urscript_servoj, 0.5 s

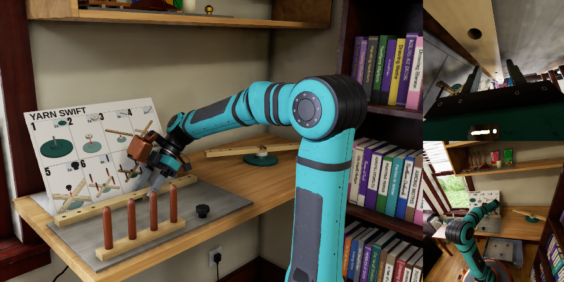R joints 7 -4 115 43 80 -110, 586 81 27, -1 67 -74, -100 -1 0, 56. Camera -299 657 481, 69 -67 -28, -69 -72 2
servoj([0.1301, -0.0728, 2.0143, 0.7425, 1.3878, -1.9249])
rq_move(126)

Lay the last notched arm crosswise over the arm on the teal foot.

servoj([0.1258, -0.0717, 2.0151, 0.7479, 1.3836, -1.9232])
rq_move(219)
